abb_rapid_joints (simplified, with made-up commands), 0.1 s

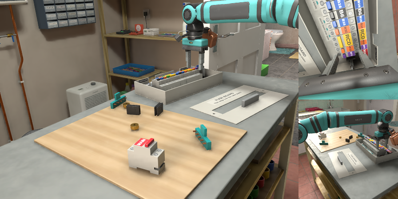R joints 11 26 67 0 87 87, 900 -158 82, 0 0 -100, 99 -13 0, 61. Base. Camera 235 828 377, 65 -67 -35, -73 -68 -6
MoveAbsJ [10.7,25.8,67.2,0.1,86.8,87.0], v10, fine, tool0;
g_MoveTo 61.4;
Set_base [0.0,0.0,0.0];

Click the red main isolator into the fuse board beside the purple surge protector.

MoveAbsJ [8.7,23.6,67.7,0.1,88.6,87.7], v200, fine, tool0;
Set_base [-0.1,-0.1,0.0];
